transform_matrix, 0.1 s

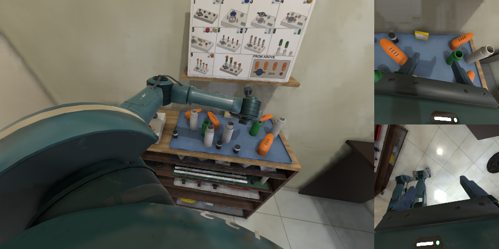R 282 -361 257, 0 0 -100, 0 -100 0, 110. L 611 265 147, 68 30 -67, 41 -91 0, 80. Base. Head 49 41. Camera 84 64 530, 49 57 -66, 76 -65 0
right matrix: 1.000 0.000 -0.001 0.282 0.000 -1.000 0.000 -0.361 -0.001 0.000 -1.000 0.257; gripper: 0.110
left matrix: 0.611 0.410 0.677 0.611 0.275 -0.912 0.304 0.265 0.742 0.000 -0.671 0.147; gripper: 0.080
base: 0.000 0.000 0.000
head: 0.862 0.720

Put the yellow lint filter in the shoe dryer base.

right matrix: 1.000 -0.001 0.000 0.282 -0.001 -1.000 0.001 -0.361 0.000 -0.001 -1.000 0.257
left matrix: 0.550 0.513 0.659 0.646 0.331 -0.858 0.392 0.282 0.767 0.002 -0.641 0.117
head: 0.860 0.720
